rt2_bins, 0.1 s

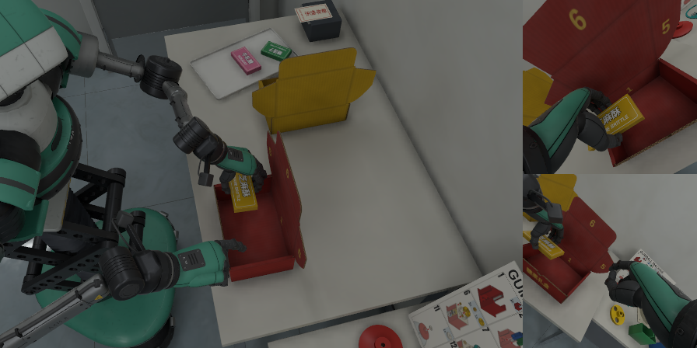R 448 -319 1030, 19 7 -98, 92 33 20, 0, tips 32 78 95, 29 110 121, 5 40 64, -10 37 59, -22 38 55. L 504 -65 900, -4 -7 -100, -99 -9 5, 53, tips 15 -14 124, 21 -82 126, 4 -82 126, -12 -82 122, -28 -79 109. Base. Camera 514 -631 1842, 4 54 -84, 100 -7 0

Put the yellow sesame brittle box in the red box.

0 128 128 128 128 128 128 255 128 128 128 128 128 128 128 128 128 128 128 128 128 128 128 132 113 122 132 125 131 152 128 128 128 128 128 128 128 128 128 128 128 128 128 128 128 128 128 128
